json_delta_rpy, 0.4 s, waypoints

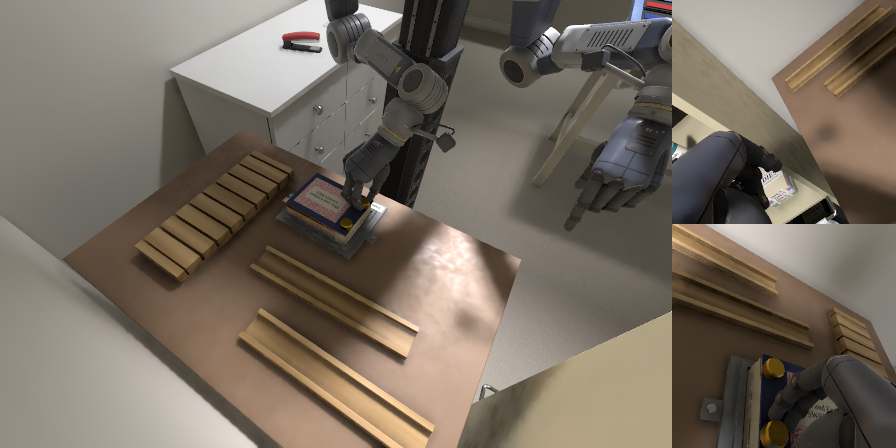R 351 145 69, 4 0 -100, 96 -29 4, 18, tips 14 30 124, 24 63 125, 6 62 125, -10 42 56, -22 42 51. L 229 470 190, 0 0 -100, -99 -11 0, 63, tips 15 7 124, 15 -99 126, 6 -44 74, -10 -40 66, -21 -39 59. Base. Camera 742 383 571, -48 -38 -79, -63 77 1

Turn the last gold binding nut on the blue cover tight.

{"right": {"position": {"x": 0.8, "y": 0.5, "z": -0.3}, "rotation": {"roll": -0.3, "pitch": -0.2, "yaw": 9.5}, "grip": 0.24, "thumb": {"thumb_x": 1.3, "thumb_y": -2.9, "thumb_z": 0.3}, "index": {"index_x": -0.2, "index_y": 4.6, "index_z": 0.4}, "middle": {"middle_x": 0.0, "middle_y": 3.7, "middle_z": 0.6}, "ring": {"ring_x": 0.0, "ring_y": -1.0, "ring_z": 0.0}, "little": {"little_x": 0.3, "little_y": 0.0, "little_z": -0.1}}, "left": {"position": {"x": 0.8, "y": -0.6, "z": 0.1}, "rotation": {"roll": 0.0, "pitch": 0.3, "yaw": 0.1}, "grip": 0.66, "thumb": {"thumb_x": 0.1, "thumb_y": -0.1, "thumb_z": 0.0}, "index": {"index_x": 0.0, "index_y": -0.2, "index_z": 0.2}, "middle": {"middle_x": 0.0, "middle_y": 0.0, "middle_z": 0.1}, "ring": {"ring_x": -0.1, "ring_y": -1.1, "ring_z": -1.4}, "little": {"little_x": -0.2, "little_y": 0.2, "little_z": -0.2}}, "base": {"forward": 0.2, "left": -0.1, "turn_left": 0.0}}
